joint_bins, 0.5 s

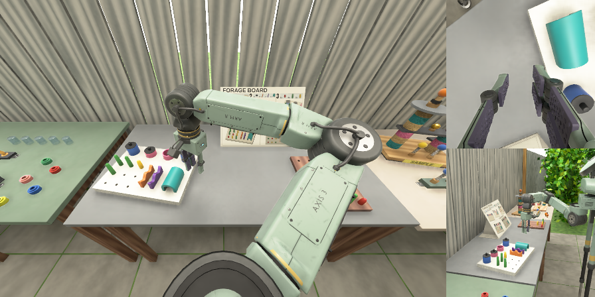R joints 50 105 -74 122 -69 95 -74, 600 98 138, 1 0 -100, 52 86 1, 33. Torso joints 617. Base. Head 0 42. Camera 239 0 553, 74 0 -67, 0 -100 0

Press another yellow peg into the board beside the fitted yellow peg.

201 116 137 146 126 135 64 70 128 128 128 128 128 128
